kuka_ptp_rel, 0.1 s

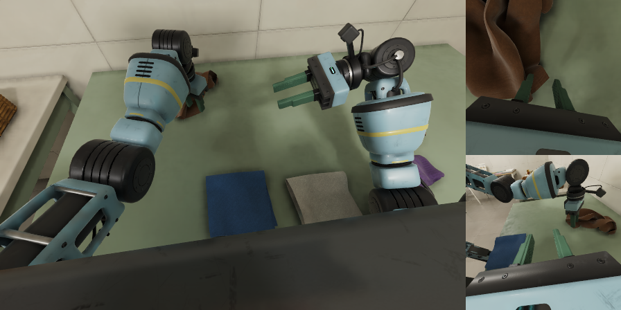R joints 59 22 -1 101 -84 95 124, 512 -165 987, 4 94 -33, 99 -1 11, 39. L joints 89 -15 -11 42 6 -96 -19, 675 47 832, 12 -9 -99, -61 -79 0, 39. Torso joints 393. Base. Head -8 58. Camera 187 -9 1282, 52 -7 -85, -14 -99 0

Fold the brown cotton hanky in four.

L: PTP_REL {A1 -0.16, A2 0.12, A3 0.00, A4 -0.37, A5 0.02, A6 0.53, A7 -0.14}
